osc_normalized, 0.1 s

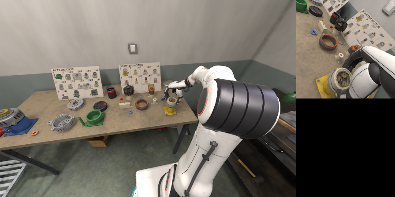R 569 -151 131, 0 0 -100, 83 56 0, 68, tips 21 21 177, 34 110 178, 9 111 178, -14 60 79, -31 60 72. Base. Camera 24 141 655, 74 -13 -66, -17 -98 0

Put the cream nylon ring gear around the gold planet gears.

[0.002, -0.001, -0.013, 0.000, 0.000, 0.000, 0.22, 0.002, 0.008, 0.000, 0.000, 0.000, 0.000, 0.000, 0.000, 0.000, 0.000, 0.000, 0.000, 0.000, 0.000, 0.000, 0.000, 0.000, 0.000]
